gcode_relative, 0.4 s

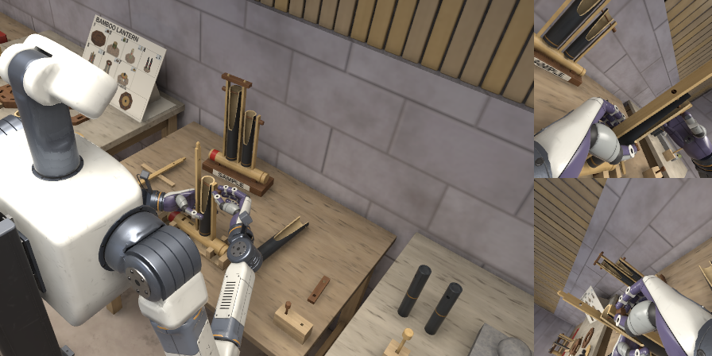R 475 3 259, 6 100 1, 100 -6 0, 6, tips 14 35 124, 21 56 125, 4 56 125, -12 70 122, -28 71 109. L 481 55 145, -5 -100 0, -100 5 0, 33, tips 16 -19 126, 20 -66 125, 3 -66 125, -12 -84 122, -27 -86 109. Base. Camera -249 -607 1133, 64 41 -65, 61 -79 10

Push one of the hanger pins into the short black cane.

T1 G91 G1 X0.0 Y0.0 Z0.0 A0.0 B0.0 C0.0 S0.0
T2 G91 G1 X-0.4 Y2.0 Z0.1 A0.0 B0.0 C0.0 S17.8
